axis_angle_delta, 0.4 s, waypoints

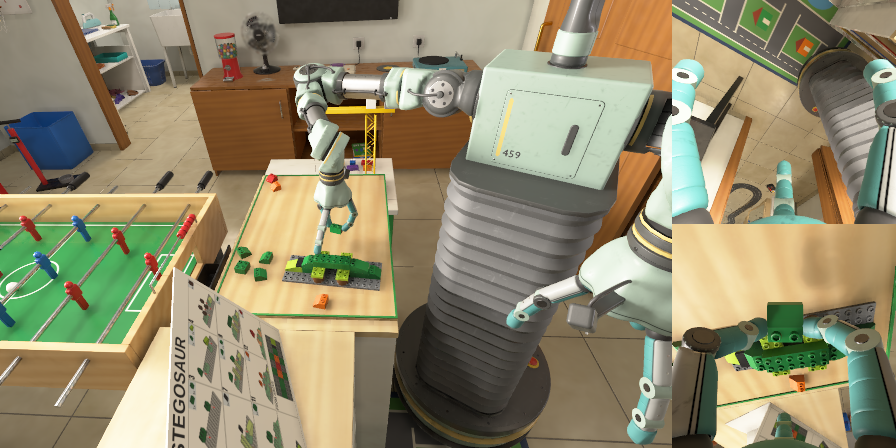R 259 -398 107, 0 -1 -100, 32 95 -1, 92, tips 0 -24 146, 21 14 147, -98 57 126. L 530 137 340, 0 0 -100, 0 -100 0, 142, tips 0 82 147, 71 -41 147, -71 -41 147. Base. Camera 862 31 708, -64 -45 -62, -54 84 -5

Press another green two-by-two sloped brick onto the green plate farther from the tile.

right position: 3.7 4.8 -1.3; rotation: 0.00 0.04 1.00 11.6; gripper: 7.7; thumb: 0.0 0.5 -0.2; index: -0.6 -0.7 -0.3; middle: 0.0 0.0 0.0
left position: 0.0 0.0 0.0; rotation: -0.96 -0.20 0.21 0.1
base: 0.0 0.0 0.0
